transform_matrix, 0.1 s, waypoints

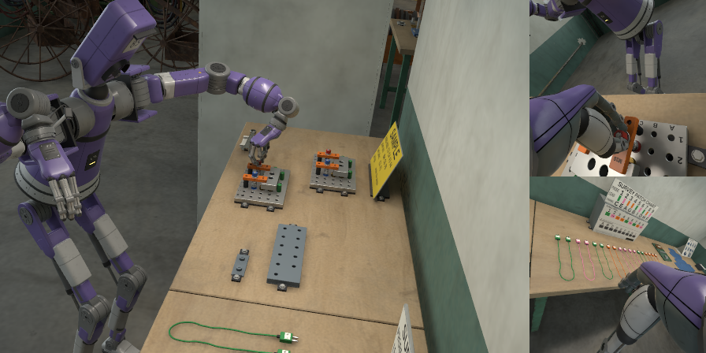R 375 -406 318, 0 0 -100, 92 -38 0, 96, tips 15 -12 123, 21 106 124, 4 106 125, -13 107 122. L 435 425 88, 1 0 -100, 47 88 0, 9, tips 15 -34 125, 24 -57 125, 7 -60 126, -10 -43 55. Base. Camera 1193 -1091 954, -38 79 -48, 88 47 7
right matrix: 0.383 0.924 0.002 0.375 0.924 -0.383 0.003 -0.406 0.004 0.001 -1.000 0.318; gripper: 0.096; thumb: 0.015 -0.012 0.123; index: 0.021 0.106 0.124; middle: 0.004 0.106 0.125; ring: -0.013 0.107 0.122
left matrix: -0.883 0.469 0.009 0.435 0.469 0.883 -0.004 0.425 -0.010 0.000 -1.000 0.088; gripper: 0.009; thumb: 0.015 -0.034 0.125; index: 0.024 -0.057 0.125; middle: 0.007 -0.060 0.126; ring: -0.010 -0.043 0.055
base: 0.000 0.000 0.000

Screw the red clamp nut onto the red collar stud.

right matrix: 0.382 0.924 0.002 0.375 0.924 -0.382 0.004 -0.406 0.004 0.001 -1.000 0.319
left matrix: -0.737 0.676 -0.001 0.436 0.676 0.737 0.000 0.425 0.000 0.000 -1.000 0.089; gripper: 0.000; thumb: 0.013 -0.050 0.120; index: 0.023 -0.052 0.123; middle: 0.006 -0.051 0.122; ring: -0.010 -0.042 0.056
